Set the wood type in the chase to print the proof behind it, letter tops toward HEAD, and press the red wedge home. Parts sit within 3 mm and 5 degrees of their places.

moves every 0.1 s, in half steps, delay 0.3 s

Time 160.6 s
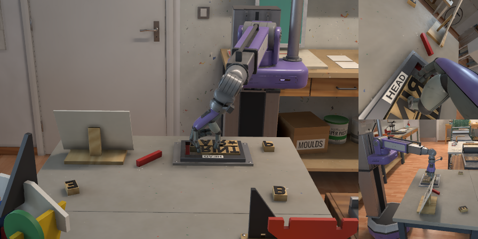C520 R523661612518598500402518504044t515518622i523577623m506578623r491531578l482532570e550603639

R570458525499500507500l500500501
R606468536500500511500
R631478541500500514500
R639484545500498514500i499500500
R640492547502498513500
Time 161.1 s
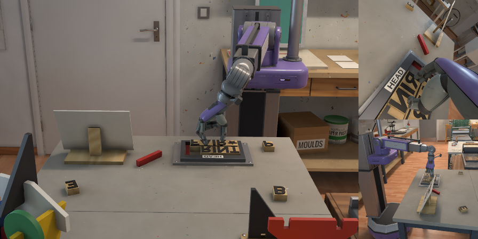C520 R535653616514599499401514504043t515519622i524576623m507576623r491531578l482532570e561597643

R640496547502500513500
R629504541500500511500
R613510538502500510500
R586516528502500507500
R559518519502500504500
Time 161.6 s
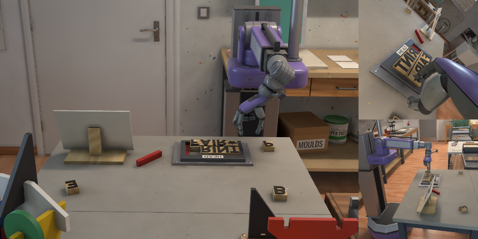C520 R567651627501600499400501503043t515519622i523576623m507576623r491531578l482532570e593598655

R531512510
hold
hold
R497500500
hold
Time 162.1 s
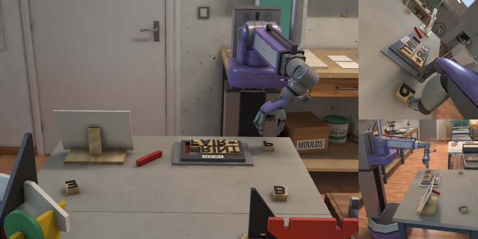C520 R581654631497600500400497503043t515519622i523576623m507576623r491531578l482532570e605601659

hold
hold
R497500500
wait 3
R497516500500498500500t500498500i500502500m500502500
R497534500
R497546500
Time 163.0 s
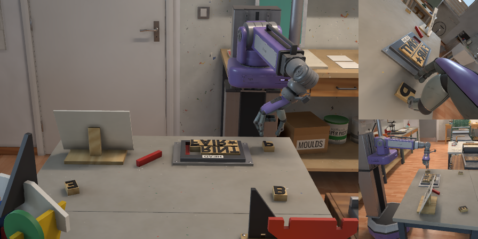C520 R580654631498600500400498503043t515519622i523576623m507576623r491531578l482532570e605602658

R497546500
R499536501
R499524501
hold
hold
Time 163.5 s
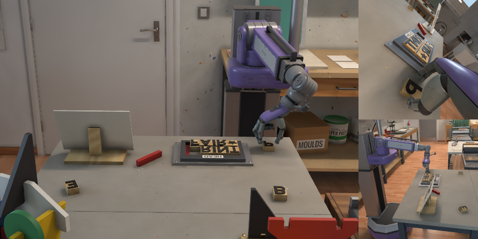C520 R580664630497600500400497502047t515517622i523578623m507578623r491531578l482532570e605609658

hold
Rt500502500i500498500m500498500
Rt500506500i500495500m500495500
Rt500509500i500492500m500491500
Rt500509500i500493500m500495500
Rt500503500m500495500
Ri500499500m500497499
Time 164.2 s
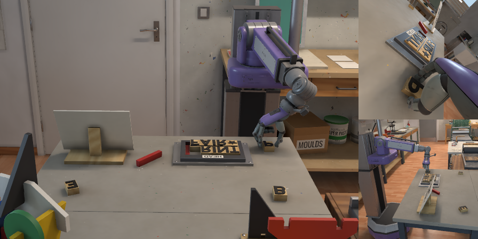C520 R580665631498600500400498502043t515519622i523576623m507576623r491531578l482532570e605610658

Rt501511497i500495499m499493498r500499497l501500498
Rt502520493i499491498m499490496r500499496l502499496
R499494501t502522492i499490498m499489496r500499496
R499468501t502522493i499488498m500488496r500499496l502499496
R490442499r500499496l501499496
